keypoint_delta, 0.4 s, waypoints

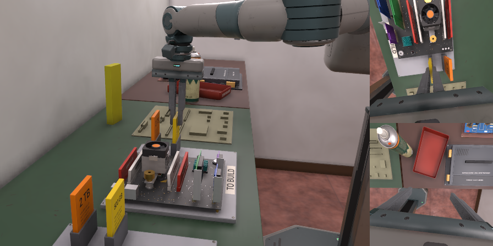R 251 140 1635, 0 100 0, 27 0 96, 128. L -13 306 908, -1 100 0, -99 -1 14, 8. Base. Camera 411, 1 33 95, 100 -3 0

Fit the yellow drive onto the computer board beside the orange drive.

R495500498500501501500500501 L499507500510500499494500501 B500500500
